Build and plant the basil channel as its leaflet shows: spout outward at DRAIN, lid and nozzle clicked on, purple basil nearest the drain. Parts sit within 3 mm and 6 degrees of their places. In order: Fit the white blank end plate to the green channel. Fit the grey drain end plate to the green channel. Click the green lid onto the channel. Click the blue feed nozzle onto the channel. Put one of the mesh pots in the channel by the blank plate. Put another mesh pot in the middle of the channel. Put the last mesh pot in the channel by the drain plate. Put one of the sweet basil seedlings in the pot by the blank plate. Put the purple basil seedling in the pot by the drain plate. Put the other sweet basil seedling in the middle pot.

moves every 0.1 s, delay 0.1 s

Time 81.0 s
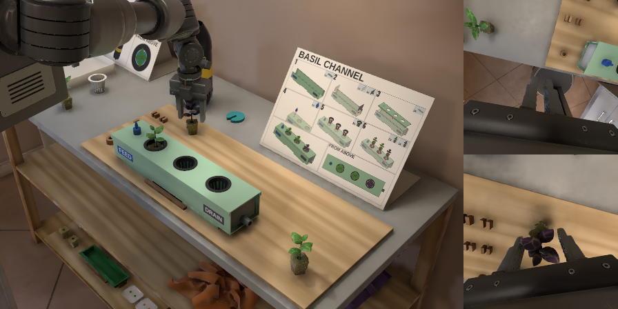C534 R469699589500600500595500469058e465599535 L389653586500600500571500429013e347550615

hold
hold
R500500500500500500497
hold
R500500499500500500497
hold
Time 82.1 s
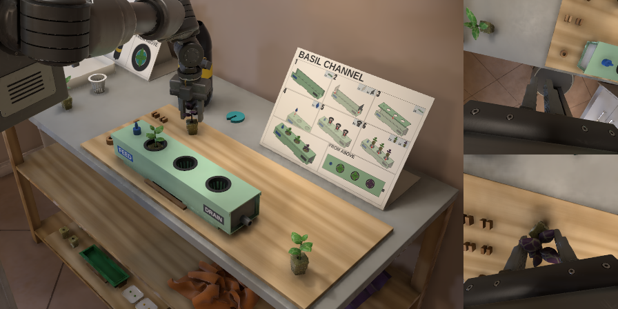C534 R469699589500600500595500469044e465599535 L389653586500600500571500429013e347550615

hold
hold
R500487500500500500497
R500474498500501500496
R502458494500503500509
R503452484500505500497
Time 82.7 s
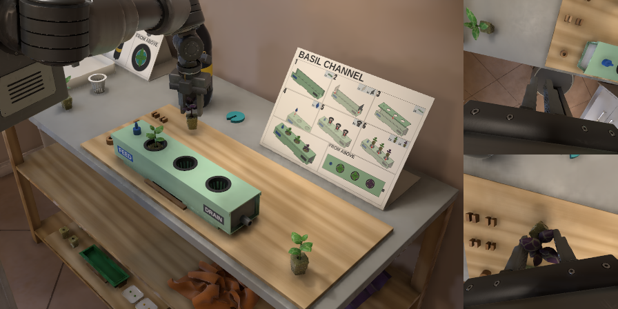C534 R469692589500600500595500469042e469595534 L389653586500600500571500429013e347550615

R507453471500509500496
R510464457500513500509
R513479447499516501500e550485461
R514490442499518501497
R514497440499519501496
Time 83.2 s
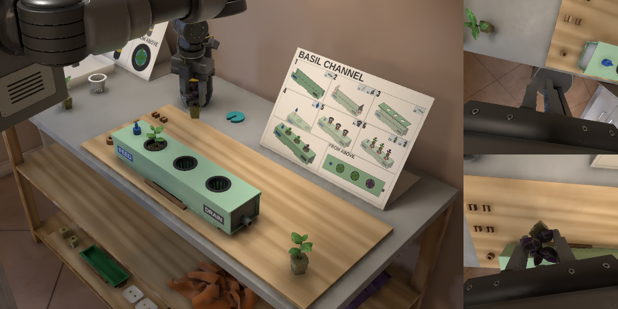C534 R474675570501600501587500450041e492582521 L389653586500600500571500429013e347550615

R514499440499520501509e536494457
R514500439499520501500e533492455
R514500440499520501497e530494453
R513501439499519500509
R514501439499519500500
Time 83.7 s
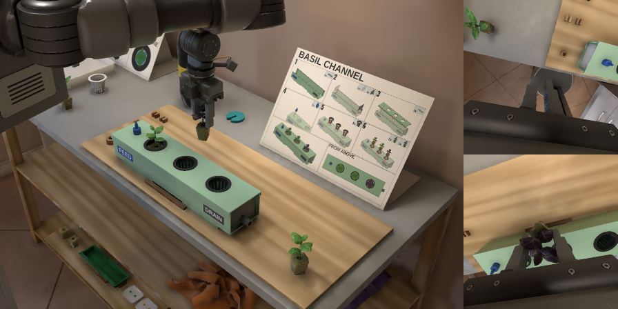C534 R481674541500600501566500424041e511579499 L389653586500600500571500429013e347551615

R514501440499519500500
R514500441500519501500
R513500442500519500500
R512500445500517500500
R510500455499514500500
